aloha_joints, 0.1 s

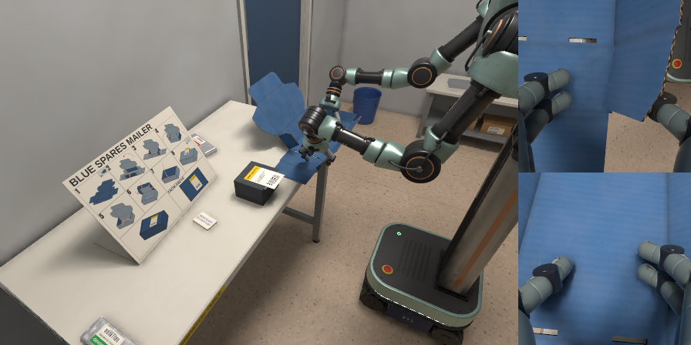R joints 30 -7 55 36 -84 -9, 564 -13 22, -1 67 -74, 99 13 10, 59, tips 0 -39 145, 12 37 147, -12 38 146. L joints 13 12 91 36 -100 3, 489 214 43, 4 -41 -91, -100 2 -5, 60, tips 0 39 146, 12 -38 147, -12 -38 146. Torso joints 761. Base. Camera 176 1077 750, 43 -64 -64, -86 -51 -6
[0.220, 0.206, 1.590, 0.631, -1.750, 0.059, 0.48, 0.000, 0.039, 0.146, 0.012, -0.038, 0.147, -0.012, -0.038, 0.146, 0.529, -0.129, 0.957, 0.624, -1.474, -0.157, 0.47, 0.000, -0.039, 0.145, 0.012, 0.037, 0.147, -0.012, 0.038, 0.146, 0.761, 0.000, 0.000, 0.000]

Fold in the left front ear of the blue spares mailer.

[0.340, 0.167, 1.412, 0.633, -1.707, 0.015, 0.48, 0.000, 0.039, 0.145, 0.012, -0.038, 0.147, -0.012, -0.038, 0.146, 0.521, -0.129, 0.947, 0.618, -1.447, -0.178, 0.47, 0.000, -0.038, 0.146, 0.012, 0.037, 0.147, -0.012, 0.038, 0.147, 0.761, 0.000, 0.000, 0.000]
